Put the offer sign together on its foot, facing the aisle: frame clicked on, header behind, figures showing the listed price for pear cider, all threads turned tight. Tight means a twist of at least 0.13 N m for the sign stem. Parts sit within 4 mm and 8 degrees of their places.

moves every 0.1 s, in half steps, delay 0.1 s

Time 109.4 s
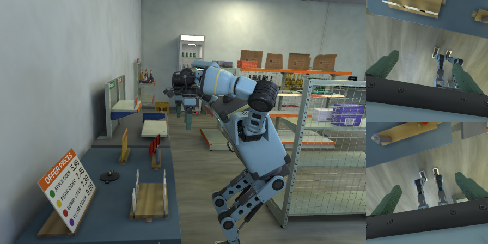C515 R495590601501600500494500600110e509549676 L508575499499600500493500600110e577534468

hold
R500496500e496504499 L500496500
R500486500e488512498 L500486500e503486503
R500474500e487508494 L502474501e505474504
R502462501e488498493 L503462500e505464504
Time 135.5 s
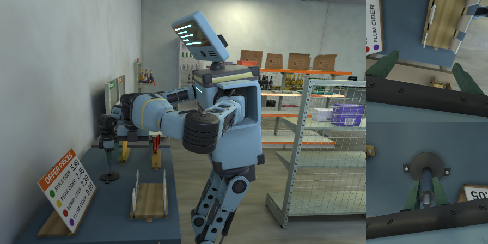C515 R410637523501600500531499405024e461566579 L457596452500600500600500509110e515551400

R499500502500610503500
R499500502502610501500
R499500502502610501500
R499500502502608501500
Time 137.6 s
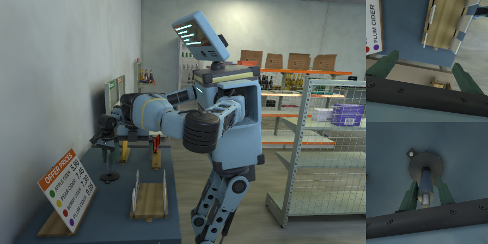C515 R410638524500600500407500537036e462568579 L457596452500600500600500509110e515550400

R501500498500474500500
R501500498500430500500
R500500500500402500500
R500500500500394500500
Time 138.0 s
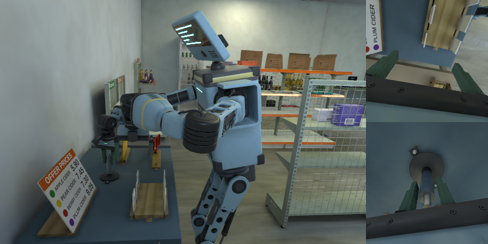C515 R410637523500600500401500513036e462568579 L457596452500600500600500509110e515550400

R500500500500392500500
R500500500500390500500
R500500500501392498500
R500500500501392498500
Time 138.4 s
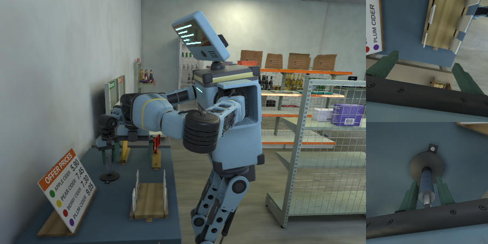C515 R410637523500600500423499436036e461567580 L457596452500600500600500509110e515550400

R501500498500392500500
R500500500500392500500
R500500500500392500500
R500500500500390500500
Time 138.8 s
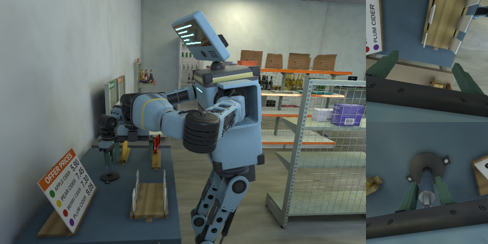C515 R410638523500600500495500400036e461566579 L457596452500600500600500509110e515550400

R500500500500392500500
R500500500500392500500
R500500500501392498500
R500500500501392498500
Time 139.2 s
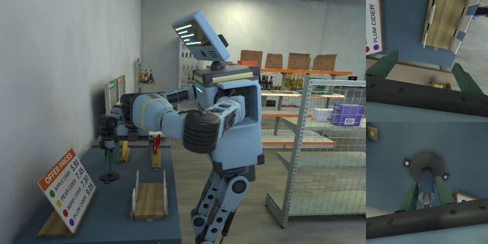C515 R410638523500600500571500429036e461566579 L457596452500600500600500509110e515550400

R500500500500392500500
R499500502500392500500
R500500500500392500500
R501500498500392500500
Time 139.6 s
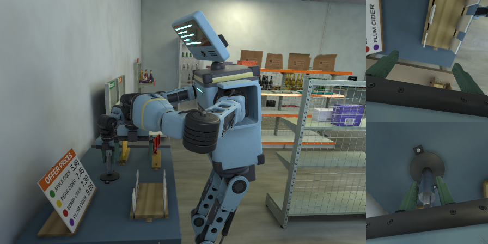C515 R410637524500600500600500504036e461565579 L457596452500600500600500509110e515550400

R500500500501392498500
R500500500501390498500
R500500500500392500500
R499500502500392500500
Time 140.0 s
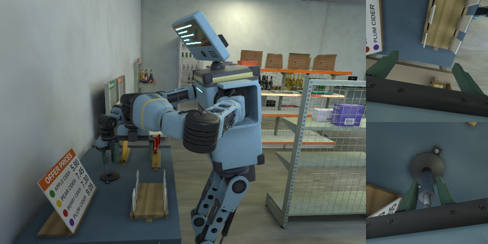C515 R410638523500600501564499577036e461565578 L457596452500600500600500509110e515550400

R500500500500392500500
R500500500500392500500
R500500500501416498500
R500500500501460498500
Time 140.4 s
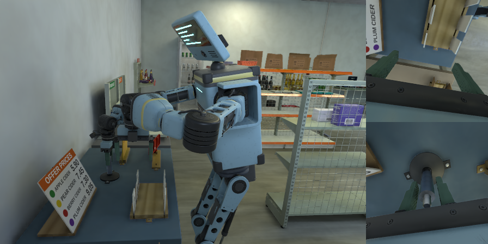C515 R410638524500600500487500599036e460564579 L457596452500600500600500509110e515550400

hold
hold
R500500500500500500464
hold
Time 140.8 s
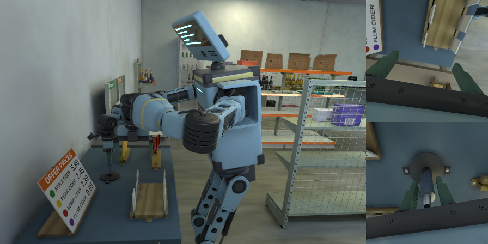C515 R410638523500600500469500595036e461564579 L457596452500600500600500509110e515550400

hold
hold
R500500500500526500500
R500500500500570500500
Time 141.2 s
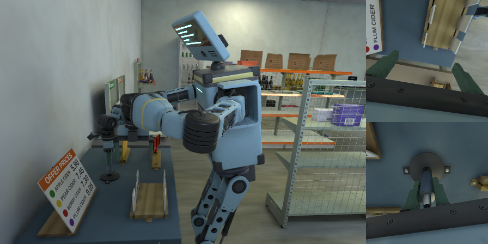C515 R410638523500600500469500595024e461564579 L457596452500600500600500509110e515550400

R500500500500598500500
R500500500499606502500
R500500500499608502500
R500500500502608501500
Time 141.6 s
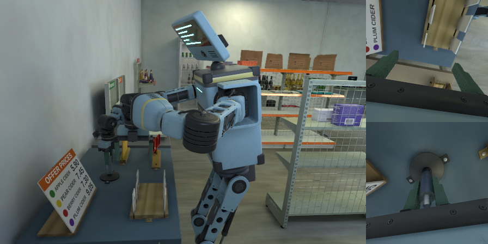C515 R410638523500600500534500594024e461564579 L457596452500600500600500509110e515550400

R500500500502610501500
R500500500500610503500
R500500500502608501500
R500500500502606501500
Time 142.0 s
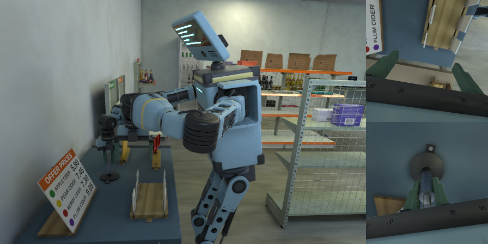C515 R410638523501600500593499538024e461565579 L457596452500600500600500509110e515550400

R500500500502606501500
R500500500502610501500
R500500500502610501500
R500500500502610501500
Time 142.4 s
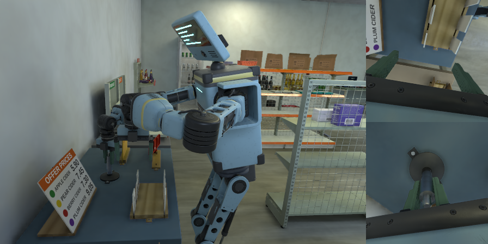C515 R410638523501600500591499458024e461565579 L457596452500600500600500509110e515550400

R500500500502610501500
R500500500502608501500
R500500500502608501500
R500500500502608501500
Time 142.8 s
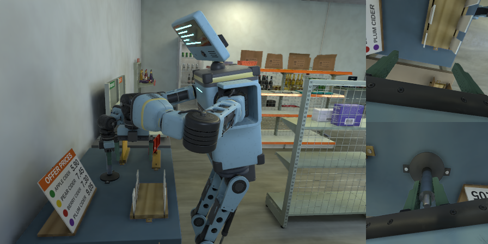C515 R410638523501600499530499405024e461566579 L457596452500600500600500509110e515550400

R500500500502608501500
R500500500502610501500
R499500502502610501500
R499500502500608500500
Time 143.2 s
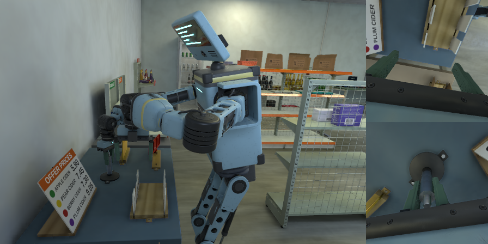C515 R410638523500600499450500414024e461566579 L457596452500600500600500509110e515550400

R499500502502608501500
R500500500502610501500
R500500500500610500500
R500500500500608500500
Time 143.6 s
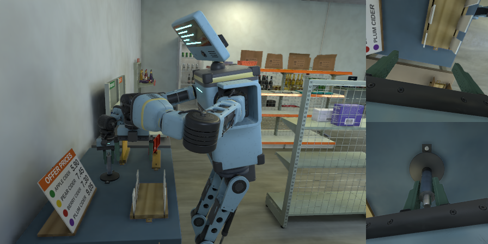C515 R410638523500600499402500478024e461567579 L457596452500600500600500509110e515550400

R500500500502582501500
R500500500500540500500
hold
hold
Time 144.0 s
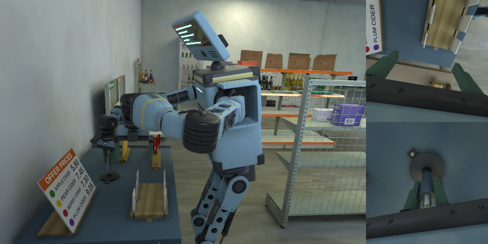C515 R410638523500600500407500536024e461567579 L457596452500600500600500509110e515550400

R500500500502500501512
hold
R500500500
hold
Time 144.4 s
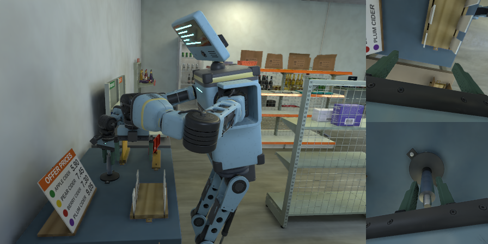C515 R410638523500600500407499537036e461567579 L457596452500600500600500509110e515550400

R500500500500492500500
R500500500500454500500
R500500500500412500500
R500500500500394500500
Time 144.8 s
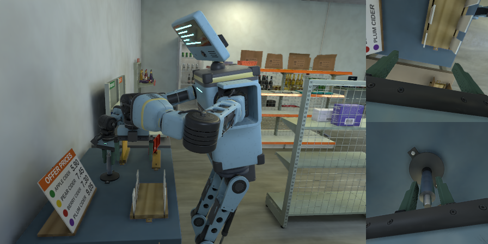C515 R410638523499600500402499522036e461567579 L457596452500600500600500509110e515550400

R500500500501392498500
R500500500501392498500
R500500500500392500500
R500500500500392500500
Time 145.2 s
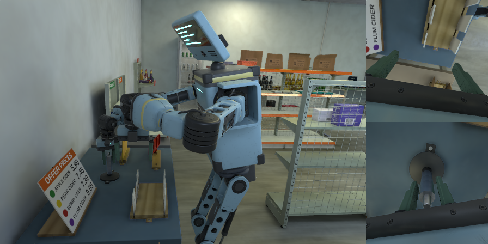C515 R410638523500600500417500444036e461567579 L457596452500600500600500509110e515550400

R500500500501392498500
R500498500500392500500
R500498500500392500500
R499500502500392500500
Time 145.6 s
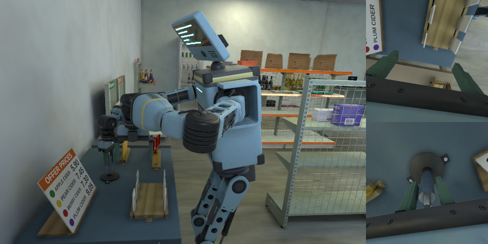C515 R410638523500600500486500401036e461566579 L457596452500600500600500509110e515550400

R500502500500392500500
R500500500500390500500
R500500500501390498500
R500500500501392498500
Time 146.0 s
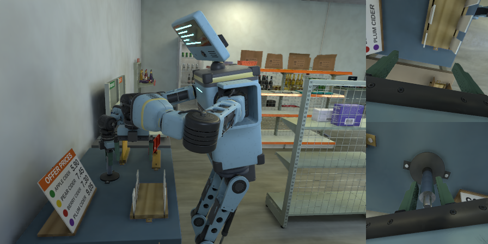C515 R410638524500600500563500423036e461565579 L457596452500600500600500509110e515550400

R501500498500392500500
R500500500500392500500
R499500502500392500500
R500500500500392500500
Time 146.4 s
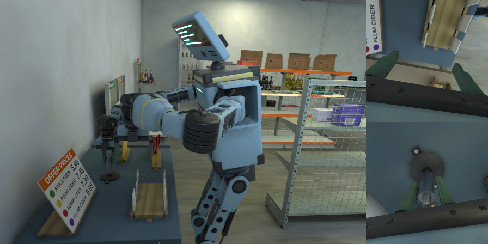C515 R410638524500600500600500495036e461565579 L457596452500600500600500509110e515550400

R500500500500392500500
R500500500501392498500
R500500500501390498500
R500500500500390500500
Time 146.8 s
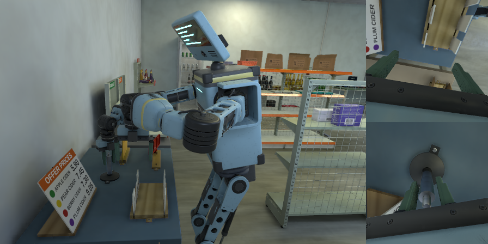C515 R410638524500600500572500570036e461564579 L457596452500600500600500509110e515550400

R500500500500392500500
R500500500500392500500
R498500499500398500500
R500500500500440500500
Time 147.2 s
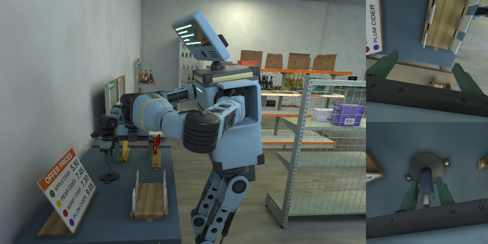C515 R410638524500600500496500600036e461564579 L457596452500600500600500509110e515550400

R500498500500480500500
hold
R500500500500500500464
hold
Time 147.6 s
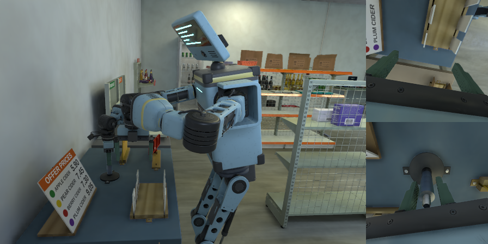C515 R410638524500600500469500595036e460564579 L457596452500600500600500509110e515550400

hold
hold
R500500500500508500500
R500500500500548500500
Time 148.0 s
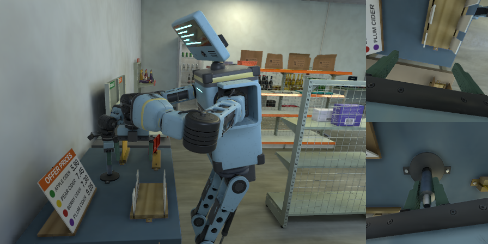C515 R410638523500600500469500595024e460564579 L457596452500600500600500509110e515550400

R500500500500588500500
R500500500500604500500
R500500500500606500500
R500500500500608500500
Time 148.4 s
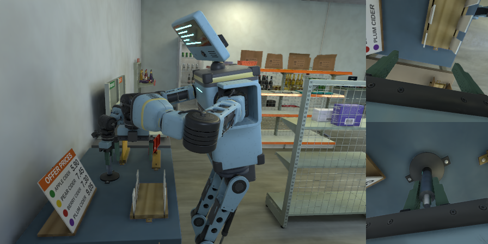C515 R410638523500600500524500597024e461564579 L457596452500600500600500509110e515550400

R500500500500608500500
R500500500500608500500
R500500500500608500500
R500500500499610502500
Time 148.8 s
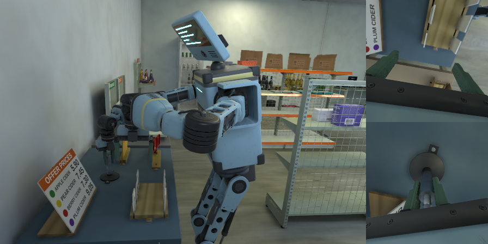C515 R410638523500600500587499549024e461565578 L457596452500600500600500509110e515550400

R500500500499608502500
R500500500499610502500
R500500500499608502500
R500500500499608502500
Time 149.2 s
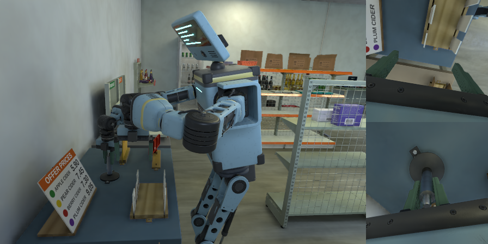C515 R410638523501600500595499468024e461565578 L457596452500600500600500509110e515550400

R500500500499610502500
R500500500500608503500
R500500500500608503500
R500500500500608503500e502510504
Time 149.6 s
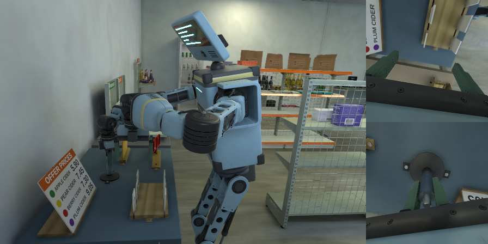C515 R410638523501600500540499408024e461565578 L457596452500600500600500509110e515550400

R500500500500608503500
R500500500500608503500
R500500500502610501500
R500502500502608501500
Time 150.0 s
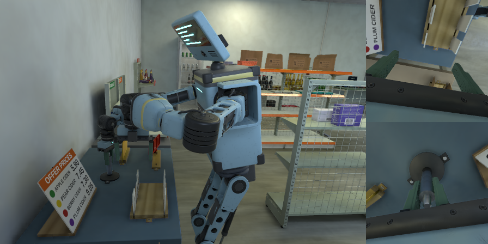C515 R410638523501600499460500408024e461567579 L457596452500600500600500509110e515550400

R500502500502608501500
R500502500502608501500
R500502500502608501500
R500502500502610501500
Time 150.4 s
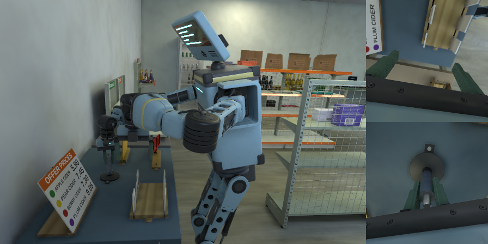C515 R410638523500600499405500467024e462568579 L457596452500600500600500509110e515550400

R500502500502602501500
R500502500502562501500
hold
hold
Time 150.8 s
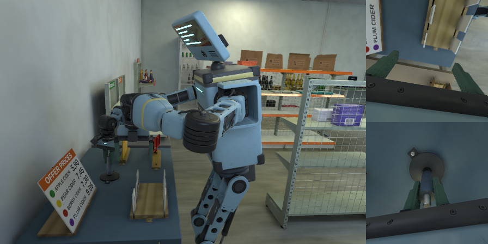C515 R410638523500600499406500535024e462568579 L457596452500600500600500509110e515550400

hold
R500500500502500501512
hold
hold
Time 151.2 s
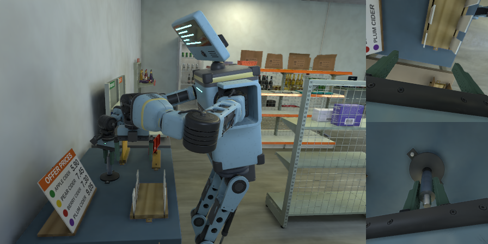C515 R410638523500600499407500536032e462568579 L457596452500600500600500509110e515550400

hold
R499500502500476500500
R499500502501436498500
R500500500501410498500
